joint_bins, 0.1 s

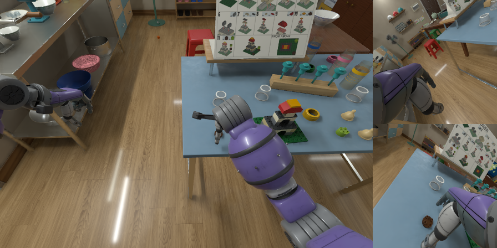R joints 48 14 -30 108 -5 -93 47, 524 -123 799, 0 0 -100, 95 -32 0, 64, tips 15 -7 124, 15 100 126, 7 44 74, -10 40 66. L joints 49 59 -19 101 59 -63 5, 531 340 859, 0 0 -100, -97 26 0, 27, tips 14 -18 124, 15 -76 125, 7 -43 74, -10 -41 66. Torso joints 405. Base. Head 0 52. Camera 170 0 1278, 62 0 -79, 0 -100 0

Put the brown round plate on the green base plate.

128 128 128 128 128 128 128 166 128 128 128 128 127 128 128 128 128 128 128 128 128 128 128 128 128 128 128 71 128 128 128 128 128 128 128 128 128 128 128 128 128 128 128 128 128 128
